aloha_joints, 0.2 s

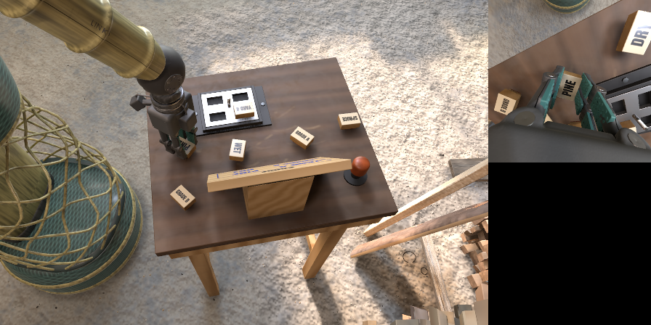R joints 140 -2 26 117 -33 -29 71, 611 2 35, 0 -1 -100, 35 94 -1, 31. Torso joints 598. Base. Camera 842 -423 753, -10 48 -87, 98 18 -1
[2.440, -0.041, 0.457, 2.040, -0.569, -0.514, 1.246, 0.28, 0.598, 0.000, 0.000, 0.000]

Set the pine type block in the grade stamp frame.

[2.440, -0.021, 0.500, 2.005, -0.593, -0.577, 1.163, 0.19, 0.598, 0.000, 0.000, 0.000]
